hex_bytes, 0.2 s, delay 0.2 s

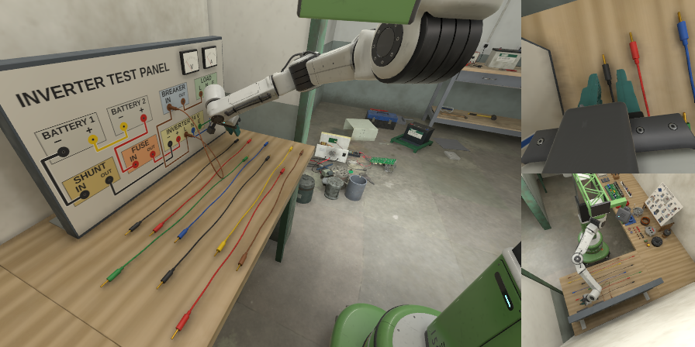R -96 456 970, 26 82 51, 89 0 -46, 24. Base. Camera 518, 3 57 82, 100 -5 0

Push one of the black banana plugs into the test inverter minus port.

8008008007F87FA803BE3800800800
